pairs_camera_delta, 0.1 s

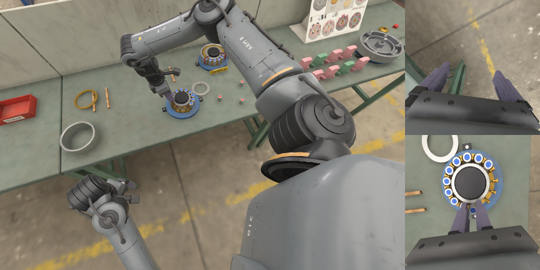R -151 -181 807, 24 34 91, 37 83 -41, 18. L -279 232 610, 0 44 90, -29 86 -42, 94. Base. Head -73 64. Camera 735, 0 -44 -90

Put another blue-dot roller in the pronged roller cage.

R: position x=+0 y=+5 z=+11 rotation rx=+0.0 ry=-0.1 rz=+0.0 grip=-10 | L: position x=+0 y=+0 z=+0
